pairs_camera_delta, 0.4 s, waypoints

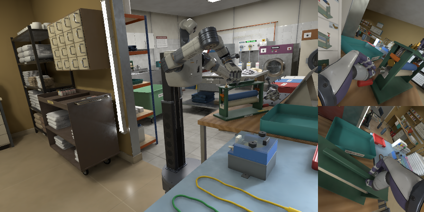R 505 -151 1258, 8 96 25, 33 21 -92, 4, tips 15 32 124, 17 58 126, 6 43 74, -10 40 66, -21 39 60. L 772 -62 1378, -84 46 -28, -30 2 95, 0, tips 15 -42 124, 24 -55 126, 7 -52 126, -10 -41 66, -22 -39 60. Base. Camera 444, -8 -96 -26

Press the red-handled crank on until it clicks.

R: position x=+0 y=+3 z=+2 rotation rx=+0.3 ry=-0.2 rz=+0.2 grip=-4 thumb thumb_x=+8 thumb_y=+49 thumb_z=-31 index index_x=+11 index_y=-46 index_z=-36 middle middle_x=+0 middle_y=+0 middle_z=-5 ring ring_x=+0 ring_y=+0 ring_z=-5 little little_x=+1 little_y=+1 little_z=-4 | L: position x=-11 y=+3 z=-3 rotation rx=-1.4 ry=-0.2 rz=+6.1 thumb thumb_x=+3 thumb_y=-29 thumb_z=-14 index index_x=-3 index_y=+14 index_z=-6 middle middle_x=-2 middle_y=+14 middle_z=-8 ring ring_x=+0 ring_y=+0 ring_z=-3 little little_x=+1 little_y=+0 little_z=-3 | base forward=+0 left=+0 turn_left=+0.0
